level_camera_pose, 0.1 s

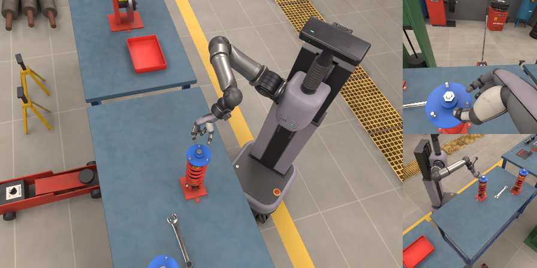R 97 1002 625, 0 77 -63, -96 18 22, 22, tips 12 15 105, 13 63 105, 6 37 62, -8 33 56. Base. Camera 1349, 8 83 55, 100 -9 0
R524751406500577437404518522022t500500500i500500500m500500500r500500500 B500500500

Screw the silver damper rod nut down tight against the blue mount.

R525750407500577437404518522025t500496500i500504500r500500499
